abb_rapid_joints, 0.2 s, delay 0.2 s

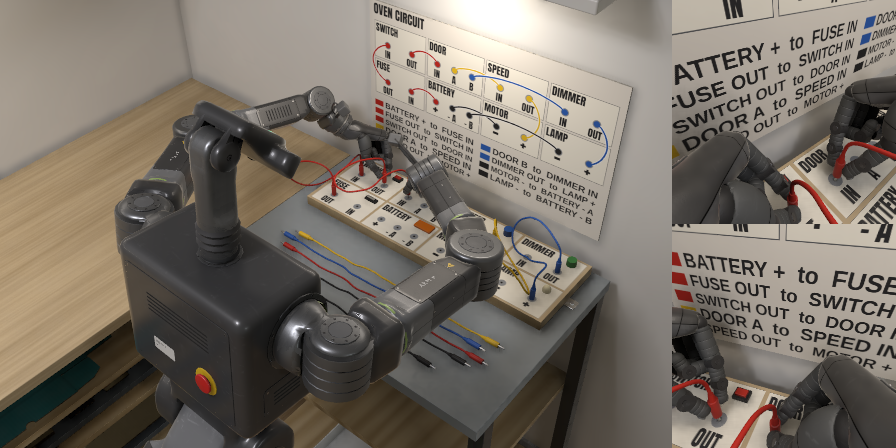R joints 87 5 -91 60 61 -38 78, 660 128 58, 0 56 -83, 100 1 0, 0, tips 15 36 124, 16 57 126, 7 44 66, -10 42 58, -22 41 53. L joints 86 38 -85 52 124 -52 -11, 662 211 61, -20 -52 -83, -94 34 1, 0, tips 15 -37 124, 16 -58 127, 7 -44 66, -10 -42 58, -22 -41 53. Torso joints 224. Base. Camera -477 -747 1186, 54 53 -65, 67 -74 -5
T_ROB_R: MoveAbsJ [87.3,5.0,-91.5,59.7,61.2,-38.2,78.4], vmax, fine, tool0;
T_ROB_R: g_MoveTo 0.0;
T_ROB_R: Set_thumb [14.6,35.8,124.2];
T_ROB_R: Set_index [15.8,56.7,126.4];
T_ROB_R: Set_middle [6.6,44.2,65.7];
T_ROB_R: Set_ring [-10.0,42.3,58.4];
T_ROB_R: Set_little [-21.7,40.7,53.3];
T_ROB_L: MoveAbsJ [85.6,38.2,-84.8,51.9,124.2,-52.1,-10.5], vmax, fine, tool0;
T_ROB_L: g_MoveTo 0.0;
T_ROB_L: Set_thumb [14.8,-37.0,124.4];
T_ROB_L: Set_index [15.6,-57.7,126.6];
T_ROB_L: Set_middle [6.6,-44.2,65.5];
T_ROB_L: Set_ring [-9.8,-41.7,58.2];
T_ROB_L: Set_little [-21.6,-40.7,52.8];
Set_torso [224.1];
Set_base [0.0,0.0,0.0];

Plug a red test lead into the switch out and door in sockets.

T_ROB_R: MoveAbsJ [87.0,4.9,-91.5,59.3,61.2,-38.0,78.2], vmax, fine, tool0;
T_ROB_R: Set_thumb [15.8,42.9,122.1];
T_ROB_R: Set_index [16.9,49.3,124.0];
T_ROB_R: Set_middle [6.6,44.2,65.5];
T_ROB_R: Set_ring [-10.1,41.6,58.9];
T_ROB_R: Set_little [-21.5,40.8,53.3];
T_ROB_L: MoveAbsJ [85.4,38.3,-84.8,52.1,124.2,-51.9,-10.5], vmax, fine, tool0;
T_ROB_L: Set_thumb [16.1,-44.9,122.2];
T_ROB_L: Set_index [16.7,-49.5,123.4];
T_ROB_L: Set_middle [6.6,-44.1,65.8];
T_ROB_L: Set_ring [-9.9,-41.8,58.0];
T_ROB_L: Set_little [-20.9,-40.7,53.5];
